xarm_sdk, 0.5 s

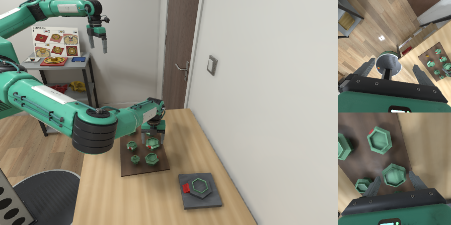R 464 -559 49, -1 0 -100, 65 -76 0, 82. L 578 -28 367, 0 0 -100, 0 -100 0, 110. Base. Camera -62 -1004 706, 68 47 -57, 61 -79 7
right.set_servo_cartesian([464.2, -558.9, 49.5, -179.7, 0.3, 40.8])
right.set_gripper_position(634)
left.set_servo_cartesian([577.6, -28.3, 367.3, -179.9, 0.1, 0.0])
left.set_gripper_position(850)
base.move(0.0, 0.0, 0.0)

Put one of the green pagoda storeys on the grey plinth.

right.set_servo_cartesian([464.7, -559.4, 30.1, -180.0, 0.2, 40.8])
left.set_servo_cartesian([577.5, -28.2, 367.4, -180.0, 0.1, 0.0])
